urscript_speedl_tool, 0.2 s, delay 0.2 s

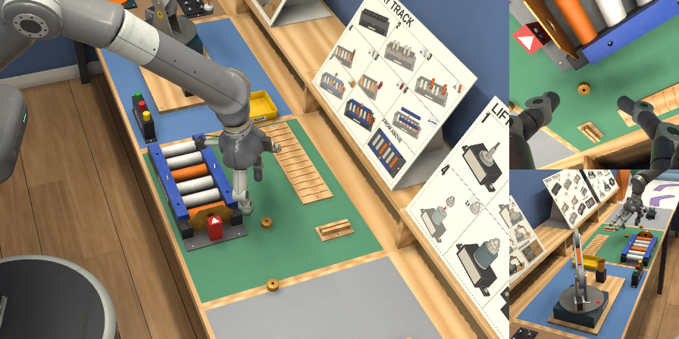R 12 1137 1160, 19 98 2, 23 -7 97, 77, tips 0 -58 176, 30 124 157, 0 42 178, -30 121 161. Base. Camera 1238, 1 68 73, 100 -1 0

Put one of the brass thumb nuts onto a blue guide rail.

speedl(in_tool([-0.042, -0.029, 0.111, 0.01, 0.23, -0.19]), a=5)
rq_move(169)
set_thumb([0.000, 0.036, 0.000])
set_index([0.000, 0.000, 0.000])
set_middle([0.000, -0.012, 0.000])
set_ring([0.000, 0.000, 0.000])
set_base([0.000, 0.000, 0.00])
